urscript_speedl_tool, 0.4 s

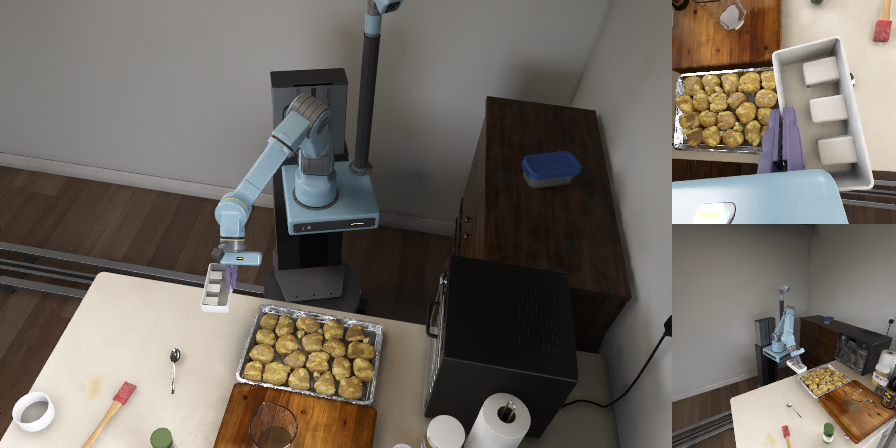R -233 1265 951, -1 69 -72, -100 1 3, 2. Base. Camera 1497, 3 73 68, 100 -4 0

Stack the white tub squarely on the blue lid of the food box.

speedl(in_tool([0.093, -0.203, -0.078, 0.19, 0.00, -0.18]), a=5)
rq_move(255)
set_base([0.000, 0.000, 0.000])
